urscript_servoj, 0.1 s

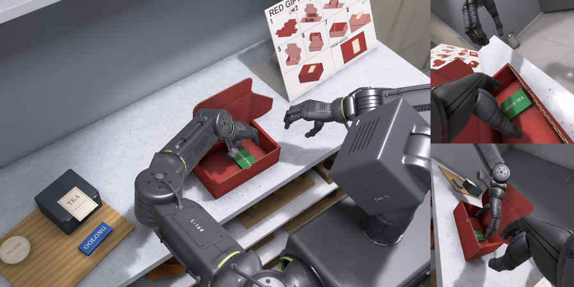R joints 115 83 -139 128 48 -12 31, 452 -230 992, 28 24 -93, 71 59 37, 48, tips 12 9 105, 17 70 106, 4 70 105, -11 71 102, -23 72 92. L joints 83 9 -104 71 109 -41 -36, 523 -102 921, 1 0 -100, -5 100 0, 81, tips 13 10 103, 18 -89 104, 3 -90 105, -11 -90 102, -24 -88 86. Torso joints 767. Base. Camera -105 446 2021, 50 -36 -79, -58 -81 1
servoj([1.9996, 1.4491, -2.4231, 2.2355, 0.8401, -0.2038, 0.5497]) # right
rq_move(102) # right
set_thumb([0.012, 0.009, 0.105]) # right
set_index([0.017, 0.070, 0.106]) # right
set_middle([0.004, 0.070, 0.105]) # right
set_ring([-0.011, 0.071, 0.102]) # right
set_little([-0.023, 0.072, 0.092]) # right
servoj([1.4459, 0.1636, -1.8082, 1.2442, 1.9042, -0.7196, -0.6339]) # left
rq_move(0) # left
set_thumb([0.013, 0.010, 0.103]) # left
set_index([0.018, -0.089, 0.104]) # left
set_middle([0.003, -0.090, 0.105]) # left
set_ring([-0.011, -0.090, 0.102]) # left
set_little([-0.024, -0.088, 0.086]) # left
set_torso([0.767])
set_base([0.000, 0.000, 0.0000])

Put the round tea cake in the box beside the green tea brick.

servoj([1.9892, 1.4482, -2.4162, 2.2349, 0.8234, -0.2031, 0.5641]) # right
set_thumb([0.012, 0.009, 0.104]) # right
set_index([0.017, 0.071, 0.106]) # right
set_ring([-0.011, 0.070, 0.102]) # right
servoj([1.6050, 0.3809, -1.9304, 1.5776, 1.7572, -0.5853, -0.2470]) # left
set_index([0.018, -0.089, 0.105]) # left
set_middle([0.003, -0.089, 0.105]) # left
set_torso([0.769])
set_base([0.000, 0.000, 0.0002])
